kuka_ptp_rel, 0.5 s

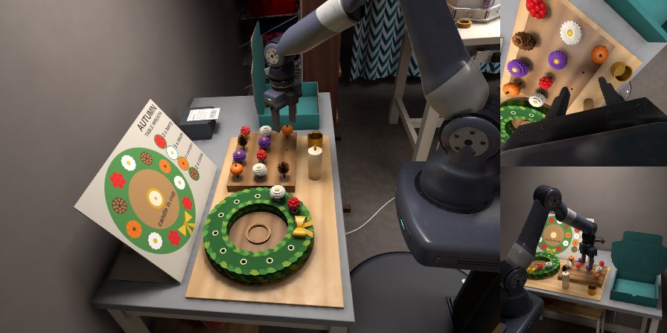R joints 28 40 84 0 57 9, 476 -222 137, 0 1 -100, -60 -80 0, 58. Torso joints 517. Base. Camera 368 629 695, 21 -74 -64, -98 -17 -12

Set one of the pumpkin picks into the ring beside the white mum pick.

PTP_REL {A1 5.52, A2 5.04, A3 -6.10, A4 -0.02, A5 1.06, A6 -5.51}
